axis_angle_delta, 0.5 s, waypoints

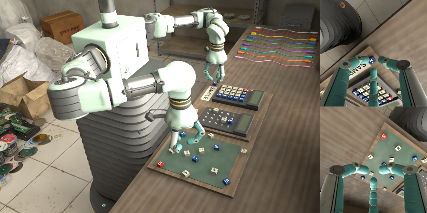R 473 -299 139, 0 0 -100, -1 100 0, 26, tips 0 -21 133, 18 10 133, -18 10 133. L 379 279 48, 0 0 -100, 13 99 0, 27, tips 0 21 147, 19 -10 146, -19 -11 146. Base. Camera 769 -892 744, -43 70 -57, 88 47 -8

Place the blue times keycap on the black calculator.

right position: 0.0 0.0 0.0; rotation: 0.92 -0.39 -0.09 0.1; thumb: 0.0 0.0 0.0; index: 0.0 0.0 0.0; middle: 0.0 0.0 0.0
left position: 0.1 -0.2 0.0; rotation: -0.23 0.78 -0.58 0.1; gripper: 2.7; thumb: 0.0 0.0 -0.1; index: -0.1 0.0 0.0; middle: 0.0 0.0 0.0
base: 0.0 0.0 0.0
